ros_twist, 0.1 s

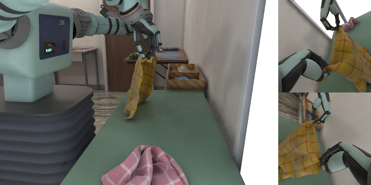R 408 -32 217, -1 0 -100, 72 70 -1, 0, tips 13 36 102, 18 48 104, 3 46 103. L 409 146 217, 0 0 -100, -74 67 0, 0, tips 13 -36 102, 17 -48 105, 3 -48 104. Base. Camera 489 -668 297, -15 95 -29, 99 15 -1

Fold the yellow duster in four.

right_twist: {linear: {x: 0.075, y: -0.013, z: -0.042}, angular: {x: 0.00, y: 0.00, z: 0.00}}
right_gripper: {position: 0.000}
right_thumb: {thumb_x: 0.000, thumb_y: 0.000, thumb_z: 0.000}
right_index: {index_x: 0.000, index_y: 0.000, index_z: 0.000}
right_middle: {middle_x: 0.000, middle_y: 0.000, middle_z: 0.000}
left_twist: {linear: {x: 0.074, y: -0.012, z: -0.043}, angular: {x: 0.00, y: -0.02, z: -0.04}}
left_gripper: {position: 0.000}
left_thumb: {thumb_x: 0.000, thumb_y: 0.000, thumb_z: 0.000}
left_index: {index_x: 0.000, index_y: 0.000, index_z: 0.000}
left_middle: {middle_x: 0.000, middle_y: 0.000, middle_z: 0.000}
cmd_vel: {linear: {x: 0.000, y: 0.000}, angular: {z: 0.00}}
